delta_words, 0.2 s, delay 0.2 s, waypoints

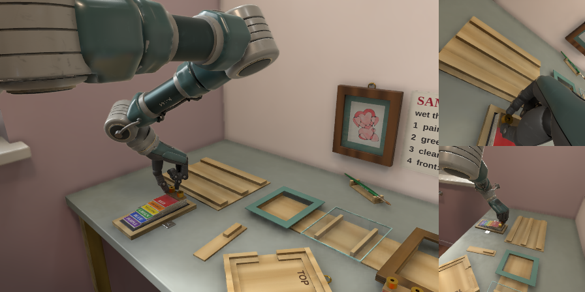R -138 397 782, -1 100 0, 84 1 55, 5, tips 15 32 124, 16 60 126, 6 44 74, -10 40 66, -21 39 60. Base. Camera 449, -1 35 94, 100 4 0

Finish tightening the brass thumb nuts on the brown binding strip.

R down 1 tipnear 1 cw 8 close 5t503526490i505473487m500500497r500500497l501500497 B500500501
